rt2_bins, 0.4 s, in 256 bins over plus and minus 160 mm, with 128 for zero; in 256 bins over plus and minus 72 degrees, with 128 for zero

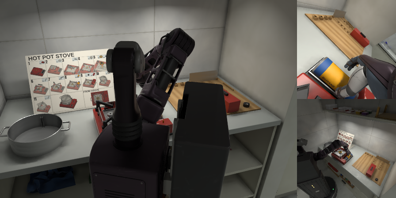R 99 -566 80, 10 7 -99, -84 -52 -12, 56, tips 13 5 105, 20 74 105, 5 74 105, -8 34 56, -18 33 50. Base. Camera -88 422 643, 18 -86 -47, -98 -21 1

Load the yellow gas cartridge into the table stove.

0 128 128 117 125 131 128 76 128 128 128 128 128 128 128 128 128 128 128 128 128 128 128 128 128 128
